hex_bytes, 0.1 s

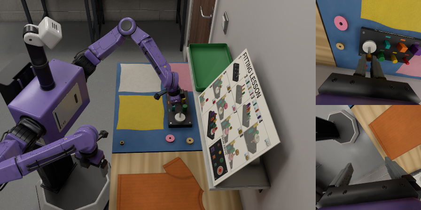R -235 1116 642, -1 100 0, 92 1 -38, 94. L 132 1246 1078, 27 96 1, -5 0 100, 17. Base. Camera 1367, 1 75 66, 100 -2 0

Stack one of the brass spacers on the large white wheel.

8008008008008008000007F080880D800800800FFF800800800
